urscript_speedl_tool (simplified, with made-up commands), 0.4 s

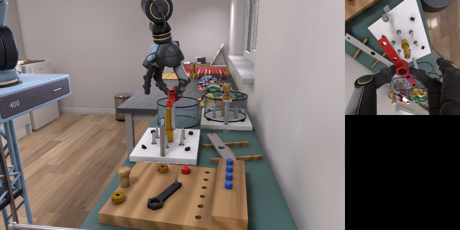R -2 191 914, 15 95 29, -77 -7 64, 27, tips 0 -26 175, 30 95 176, 0 24 178, -30 94 176. Camera 406, 0 29 96, 100 1 0

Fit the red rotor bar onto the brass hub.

speedl(in_tool([0.031, 0.044, 0.031, 0.01, -0.02, 0.01]), a=5)
rq_move(234)
set_thumb([0.000, 0.000, 0.000])
set_index([0.000, 0.000, 0.000])
set_middle([0.000, 0.000, 0.000])
set_ring([0.000, 0.000, 0.000])
